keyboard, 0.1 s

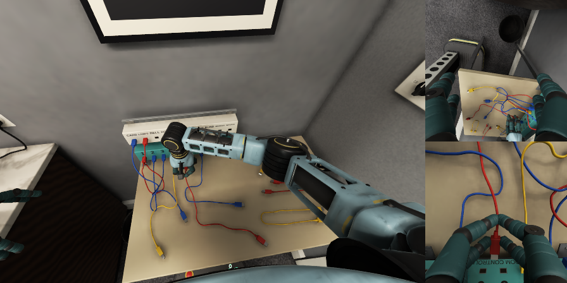R -109 582 322, 1 100 3, -99 1 -12, 0, tips 19 -2 131, 19 7 132, -19 11 130, -19 -14 130. L -473 428 97, 25 96 9, -32 -1 95, 112, tips 18 66 131, 19 -66 131, -19 -66 131, -19 66 131. Base. Camera 1449, 0 77 63, 100 0 0

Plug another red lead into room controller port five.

R> a2 f3 w7
